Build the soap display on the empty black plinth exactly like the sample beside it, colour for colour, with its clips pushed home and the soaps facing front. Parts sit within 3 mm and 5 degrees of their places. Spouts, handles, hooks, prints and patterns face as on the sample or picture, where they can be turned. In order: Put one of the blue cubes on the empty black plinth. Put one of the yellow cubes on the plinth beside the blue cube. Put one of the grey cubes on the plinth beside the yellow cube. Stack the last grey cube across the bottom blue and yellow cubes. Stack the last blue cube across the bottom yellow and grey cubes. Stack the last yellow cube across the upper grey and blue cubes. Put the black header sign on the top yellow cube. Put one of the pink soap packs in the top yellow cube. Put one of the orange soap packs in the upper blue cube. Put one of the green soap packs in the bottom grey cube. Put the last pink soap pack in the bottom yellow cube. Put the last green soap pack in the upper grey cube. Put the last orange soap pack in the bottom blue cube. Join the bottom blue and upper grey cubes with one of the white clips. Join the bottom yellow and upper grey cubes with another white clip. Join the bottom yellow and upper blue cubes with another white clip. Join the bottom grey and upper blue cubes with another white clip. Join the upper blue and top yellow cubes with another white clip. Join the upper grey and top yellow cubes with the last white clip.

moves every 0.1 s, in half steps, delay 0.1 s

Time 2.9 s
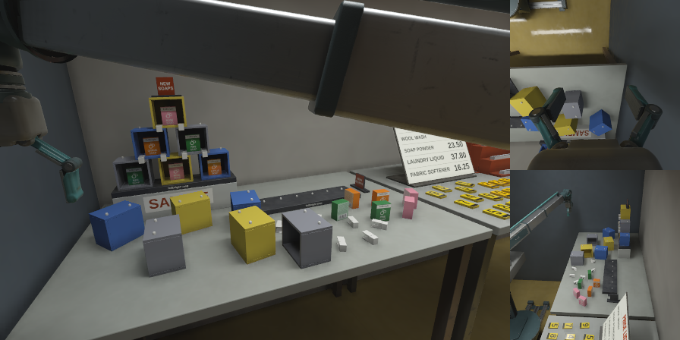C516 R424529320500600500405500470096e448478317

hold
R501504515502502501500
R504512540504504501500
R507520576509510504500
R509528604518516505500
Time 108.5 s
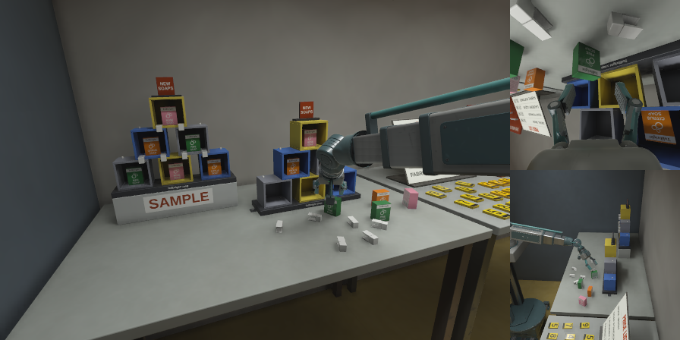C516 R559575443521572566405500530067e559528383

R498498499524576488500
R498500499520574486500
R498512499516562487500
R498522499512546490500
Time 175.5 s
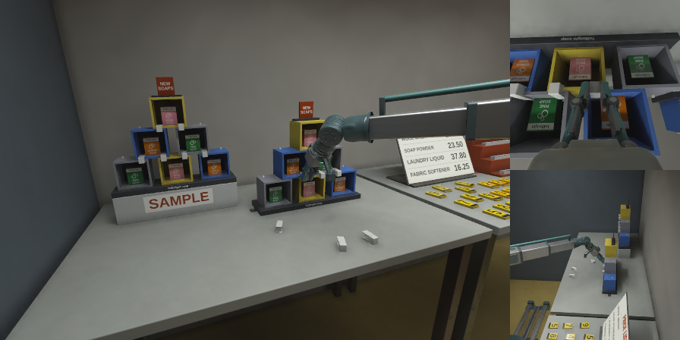C516 R544567460481579559405500469021e575519412

hold
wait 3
R506492479
R506490455498502499503
R485502432486514497500
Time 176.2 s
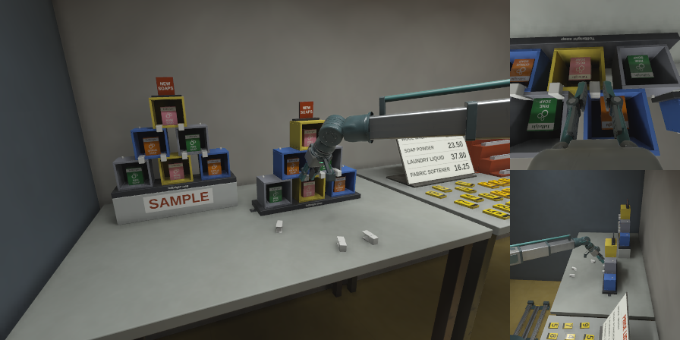C516 R544567459481579559405500469027e575519411

R457526421472526494500
R430544420458536492500
R418554419450540491500
R414554418443540493500
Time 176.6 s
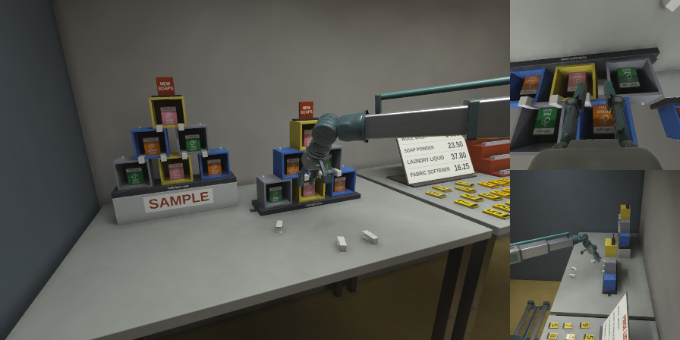C516 R539569447489586551402499481030e566518405

R412552417442540495500
R411552419441538499500
R414552422444538502500
R432554437454530504500
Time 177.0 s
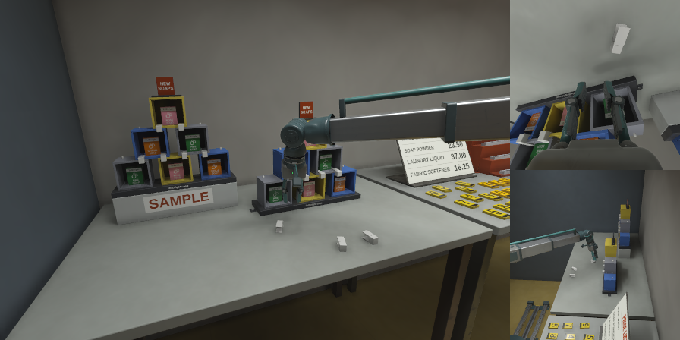C516 R525578434500598522400500504030e546520409

R454552459469520503500
R476536478484510502500
hold
R497506497497502501500
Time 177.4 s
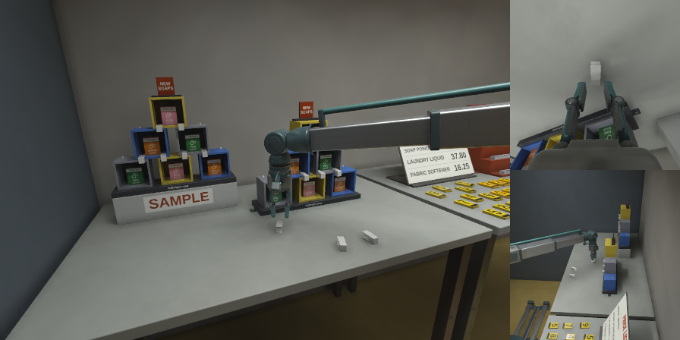C516 R515586426500600501402500518030e537526413

hold
hold
hold
R502516501
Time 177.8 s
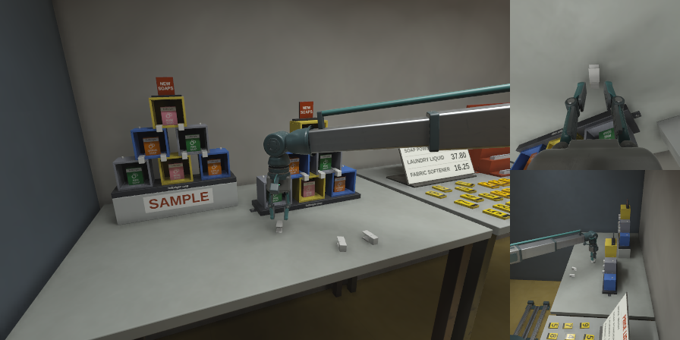C516 R515587425500600500402500519030e536527413

R502532501
R502546501
R500546500
R500532500
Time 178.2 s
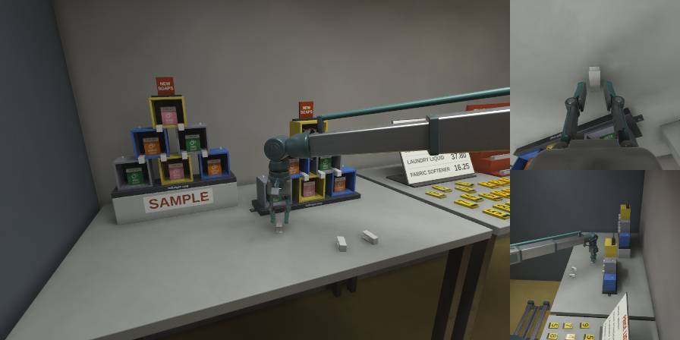C516 R515591425500600500402500519030e537531413

hold
hold
R500500500500500500481
R500500500
